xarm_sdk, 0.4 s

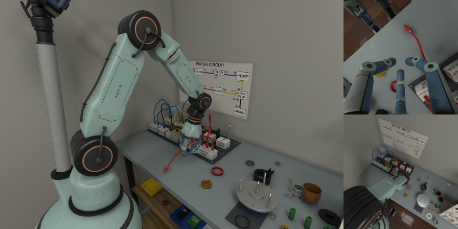R 351 -23 120, -19 15 -97, 91 39 -12, 24, tips 0 -20 147, 17 10 147, -17 10 146. Base. Camera -153 -513 590, 61 70 -38, 74 -67 -5
arm.set_servo_cartesian([350.9, -22.7, 120.2, -172.8, -12.3, 111.7])
arm.set_gripper_position(143)
arm.move_thumb(0.0, -19.8, 146.7)
arm.move_index(17.4, 10.2, 146.8)
arm.move_middle(-17.2, 9.6, 146.4)
base.move(0.0, 0.0, 0.0)

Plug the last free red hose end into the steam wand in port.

arm.set_servo_cartesian([282.0, 46.7, 83.2, -163.2, -2.7, 87.2])
arm.set_gripper_position(142)
arm.move_thumb(0.0, -20.2, 146.4)
arm.move_index(18.0, 10.0, 146.5)
arm.move_middle(-17.7, 10.4, 146.4)
